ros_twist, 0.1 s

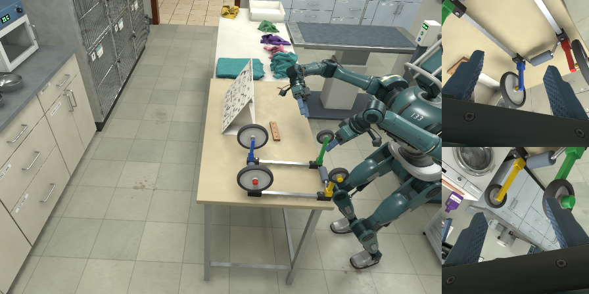R 540 -127 1087, -4 79 -61, -62 -50 -61, 68. L 557 157 1139, 22 -32 -92, 91 40 8, 69. Base. Camera 1199 918 1882, -19 -73 -66, -98 22 4

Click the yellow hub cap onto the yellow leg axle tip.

right_twist: {linear: {x: 0.052, y: -0.016, z: 0.048}, angular: {x: -0.59, y: 0.83, z: -0.91}}
right_gripper: {position: 0.068}
left_twist: {linear: {x: 0.015, y: -0.025, z: 0.001}, angular: {x: 0.01, y: 0.23, z: 0.26}}
left_gripper: {position: 0.069}
cmd_vel: {linear: {x: 0.000, y: 0.000}, angular: {z: 0.00}}
